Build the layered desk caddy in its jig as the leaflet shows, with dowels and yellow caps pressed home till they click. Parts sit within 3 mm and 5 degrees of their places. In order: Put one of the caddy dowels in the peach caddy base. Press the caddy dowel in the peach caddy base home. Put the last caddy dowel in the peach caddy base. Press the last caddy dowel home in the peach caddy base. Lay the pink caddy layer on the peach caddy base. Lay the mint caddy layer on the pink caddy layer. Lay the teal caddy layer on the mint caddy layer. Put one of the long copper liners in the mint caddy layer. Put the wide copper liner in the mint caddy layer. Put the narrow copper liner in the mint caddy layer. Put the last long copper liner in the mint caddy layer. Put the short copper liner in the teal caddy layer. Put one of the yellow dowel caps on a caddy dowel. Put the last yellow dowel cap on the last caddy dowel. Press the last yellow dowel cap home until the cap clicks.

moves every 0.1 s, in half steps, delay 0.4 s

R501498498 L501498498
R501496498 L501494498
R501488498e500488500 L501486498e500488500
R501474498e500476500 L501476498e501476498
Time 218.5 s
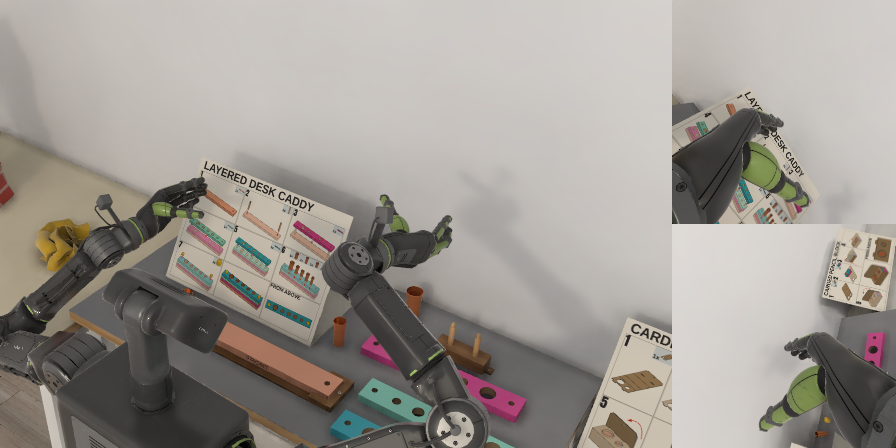C535 R546712565510496599594532492096t515488623i521606624m504606625r487607622l472604602e558747472 L440755632598483510510503401096t515512623i521394624m504394625r487393622l472396602e344815579

R501464498e500464500 L501464498e501466498
R501456498e500458500 L501454498e500458500
R501448498e497452501 L501446498e498450503
R499448497e497454501 L501448498e498450503
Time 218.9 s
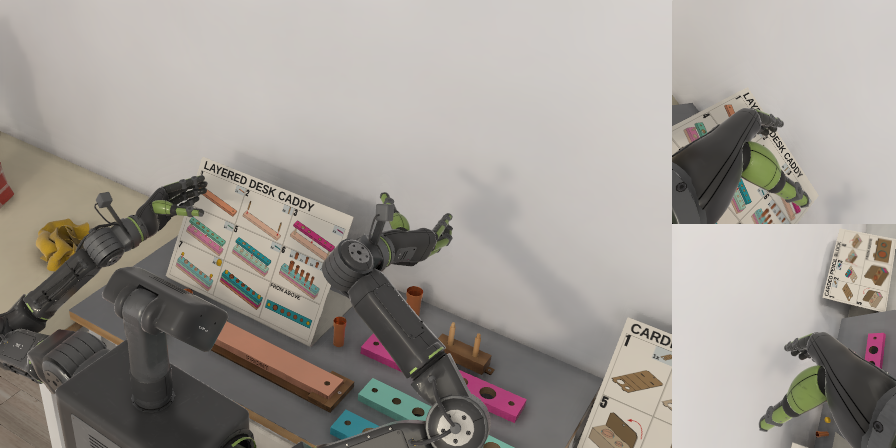C535 R546709565510496599594532492096t515488623i521606624m504606625r487607622l472604602e558744473 L440751632598483510510503401096t515512623i521394624m504394625r487393622l472396602e344812579

R499454497e499458502 L501454498e499458502
R501458498e500460500 L499458497e500460500
R501458498e500462500 L499458497e500460500
R500460496e500462500 L501460498e500462500
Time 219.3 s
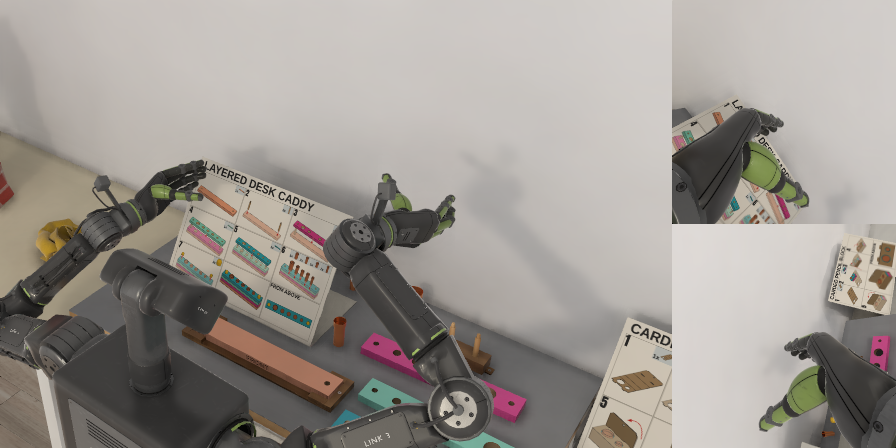C535 R546699565510496599594532492096t515488623i521606624m504606625r487607622l472604602e558734473 L440742632598483510510503401096t515512623i521394624m504394625r487393622l472396602e344802580

R500460496e500462500 L501458498e500460500
R501462498e500462500 L501460498e501462498
R501460498e500460500 L499458497e501462498
R499458497e500460500 L499458497e501462498
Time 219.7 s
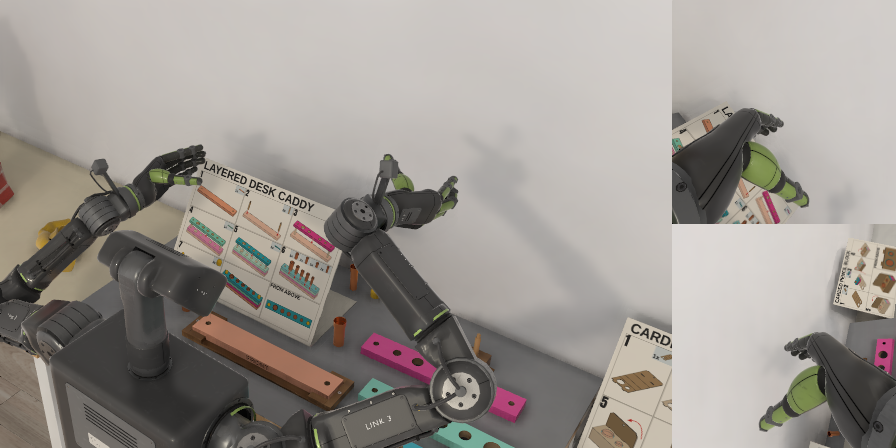C535 R545689565510496599594532492096t515488623i521606624m504606625r487607622l472604602e557726473 L440732632598483510510503401096t515512623i521394624m504394625r487393622l472396602e344793580

R500456496e500458500 L502456497e500458500
R500456496e500458500 L502456497e500458500
R500456496e500458500 L499454497e500458500
R499458497e500458500 L499456497e500460500
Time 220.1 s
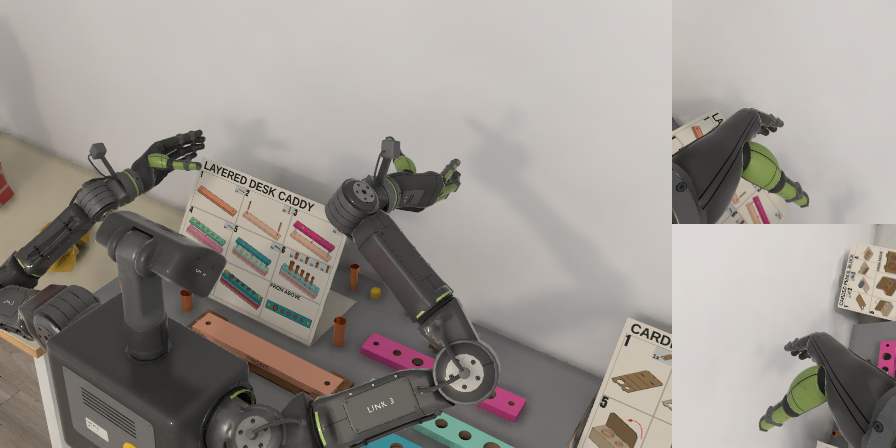C535 R546680565510496599594532492096t515488623i521606624m504606625r487607622l472604602e558717473 L440723632598483510510503401096t515512623i521394624m504394625r487393622l472396602e344784580

R499460497e500460500 L499458497e501460498
R499466497e502462497 L500466496e500468496
R500476496e502472497 L500478496e501478494
hold
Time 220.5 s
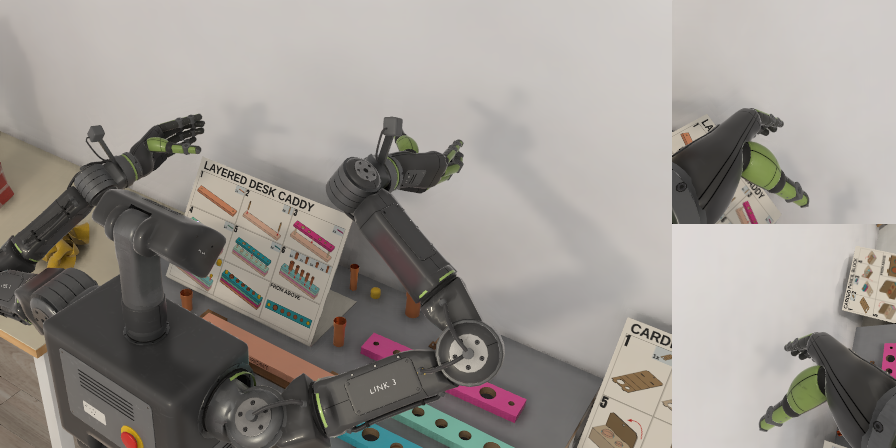C535 R546671565510496599594532492096t515488623i521606624m504606625r487607622l472604602e558708473 L440714632598483510510503401096t515512623i521394624m504394625r487393622l472396602e344775580

L499496497
hold
hold
hold
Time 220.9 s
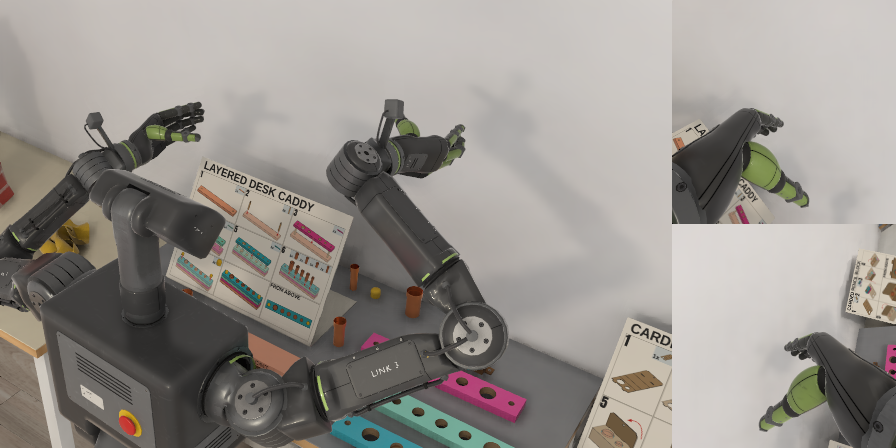C535 R546667565510496599594532492096t515488623i521606624m504606625r487607622l472604602e558702472 L440710632598483510510503401096t515512623i521394624m504394625r487393622l472396602e344770579

B500500501
B502501509
B506504525
R500498500 B510508542
B512510554
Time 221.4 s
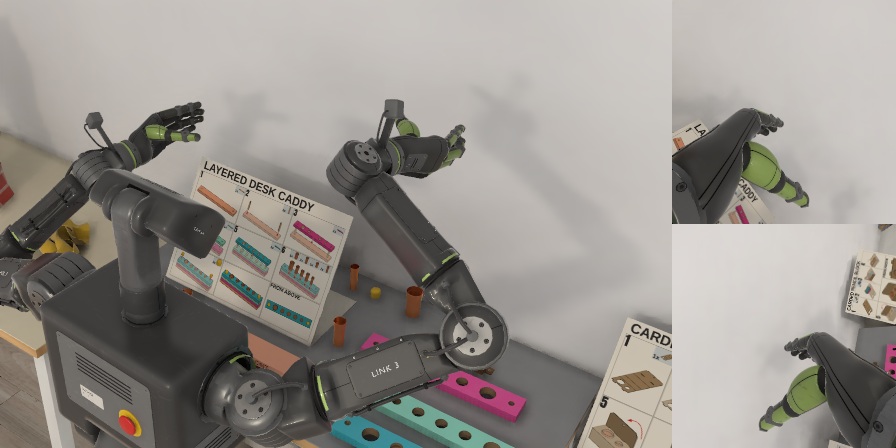C535 R545667565510496599594532492096t515488623i521606624m504606625r487607622l472604602e558702472 L440710632598483510510503401096t515512623i521394624m504394625r487393622l472396602e344770579

B513510559
B513510557
B511508547
B507505530
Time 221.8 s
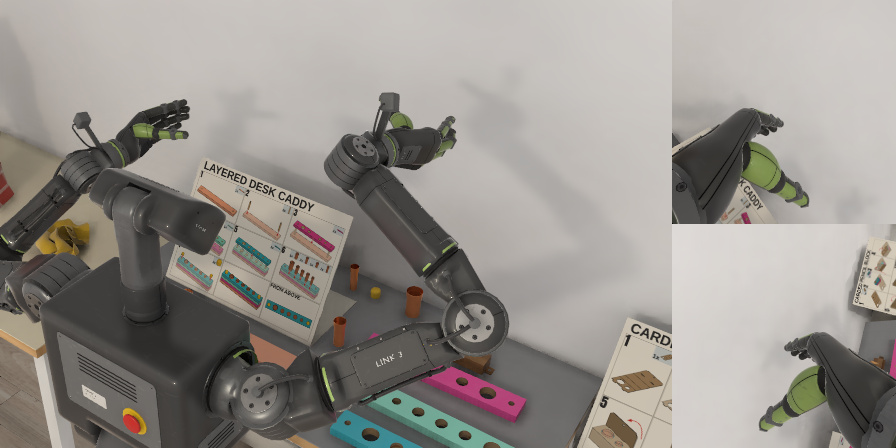C535 R539667577501496600595532501096t515488623i521606624m504606625r487607622l472604602e559702491 L427710635597483519520503402096t515512623i521394624m504394625r487393622l472396602e334770573

B502502512
hold
hold
hold
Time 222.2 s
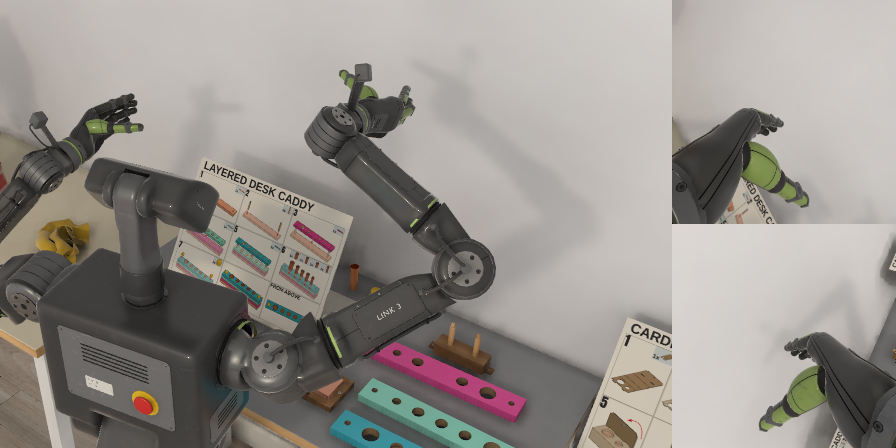C535 R522668602485496599593532516096t515488623i521606624m504606625r487607622l472604602e558702514 L402710640592483534535502406096t515512623i521394624m504394625r487393622l472396602e323770563

hold
hold
hold
hold
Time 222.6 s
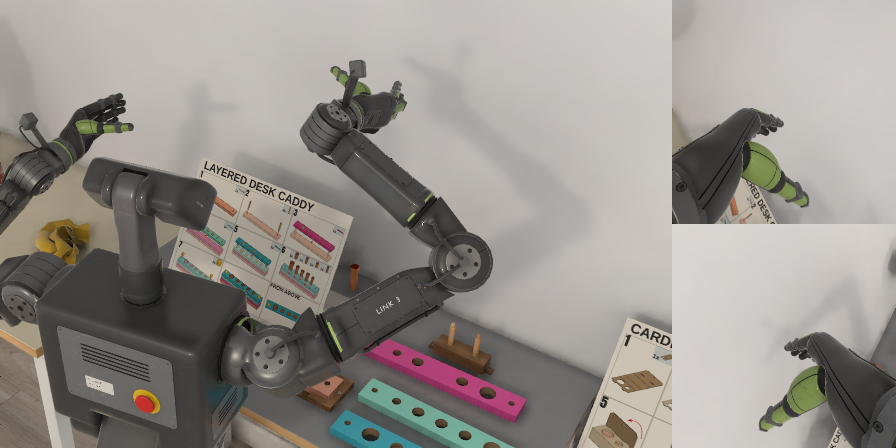C535 R522667599484496599593532516096t515488623i521606624m504606625r487607622l472604602e558702514 L403710638592483534535503407096t515512623i521394624m504394625r487393622l472396602e323770563

hold
hold
hold
Lr500503501
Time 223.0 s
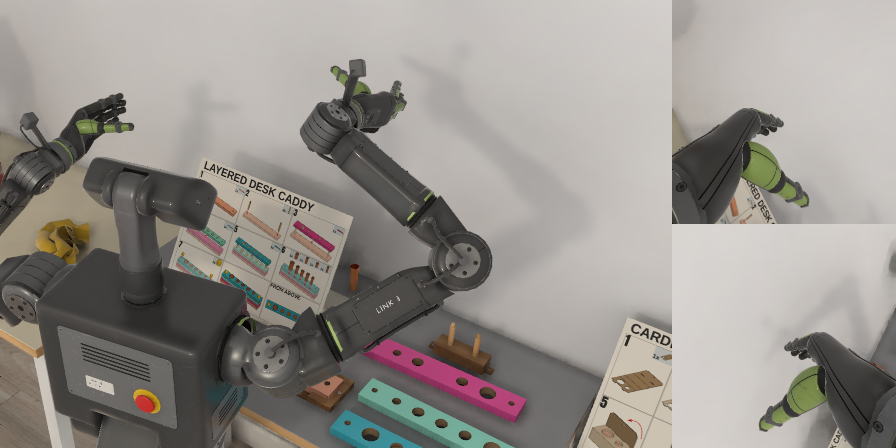C535 R522667601484496599593532516096t515488623i521606624m504606625r487607622l472604602e557702514 L402710639592483535535503407096t515512623i521394624m504394625r487393622l472396602e323770563

Li501500500m501500500r500525500l501510505
Li502500500m502500500r501555484l504540505
Li502500500r502558458l507562483
Lr502537446l506551456
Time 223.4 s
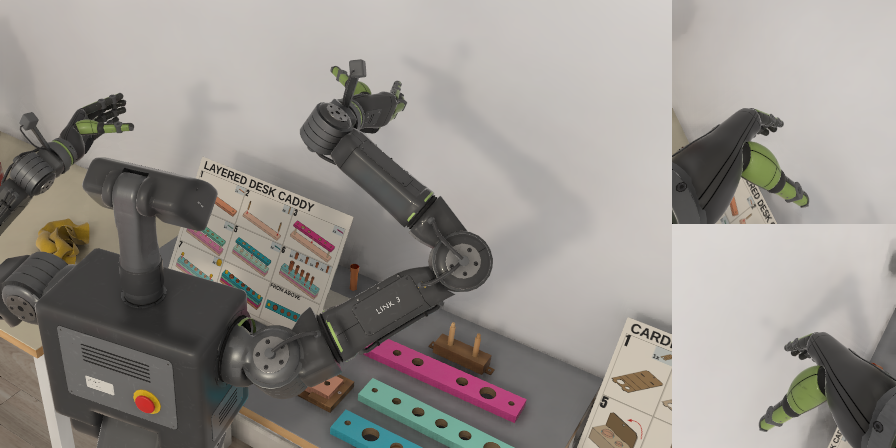C535 R522667601484496599593532516096t515488623i521606624m504606625r487607622l472604602e557702514 L402710639592483535535503407096t515512623i521394624m504394625r487396622l472396602e323770563

Lr501512463l503523457
Lr501501485l500502475
Ll500499494
Lr500500499l501500498
